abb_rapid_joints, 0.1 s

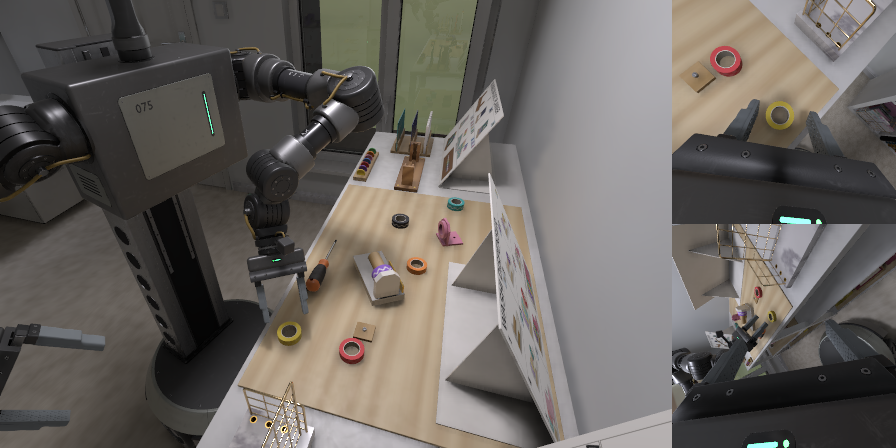R joints -33 70 48 126 -66 21 142, 378 -409 193, 42 65 -63, -17 -63 -76, 110. L joints 93 -4 -114 111 -52 -40 -23, 464 -94 74, 46 -39 -80, -65 -76 0, 66. Torso joints 678. Base. Camera 825 -440 641, -45 67 -59, 84 55 -2
T_ROB_R: MoveAbsJ [-33.2,70.0,48.3,126.0,-66.4,21.2,141.6], vmax, fine, tool0;
T_ROB_R: g_MoveTo 110.0;
T_ROB_L: MoveAbsJ [93.3,-4.0,-114.2,111.1,-52.2,-40.3,-23.2], vmax, fine, tool0;
T_ROB_L: g_MoveTo 66.4;
Set_torso [678.3];
Set_base [0.0,0.0,0.0];

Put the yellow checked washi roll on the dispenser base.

T_ROB_R: MoveAbsJ [-33.3,70.0,47.7,125.9,-66.0,21.0,141.2], vmax, fine, tool0;
T_ROB_L: MoveAbsJ [91.5,-4.0,-116.2,109.5,-49.2,-41.6,-25.8], vmax, fine, tool0;
Set_torso [680.9];
Set_base [0.1,0.0,0.0];
